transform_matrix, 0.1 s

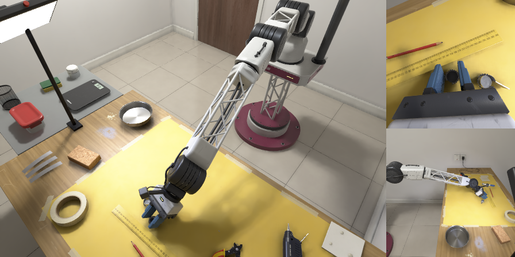R 1393 194 24, 74 -14 -66, -19 -98 0, 31. Camera 1545 502 778, -52 -45 -73, -66 75 0
matrix: 0.647 -0.188 0.739 1.393 -0.122 -0.982 -0.142 0.194 0.753 0.002 -0.658 0.024; gripper: 0.031

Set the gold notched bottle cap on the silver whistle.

matrix: 0.647 -0.188 0.739 1.393 -0.122 -0.982 -0.142 0.194 0.753 0.002 -0.658 0.029; gripper: 0.022
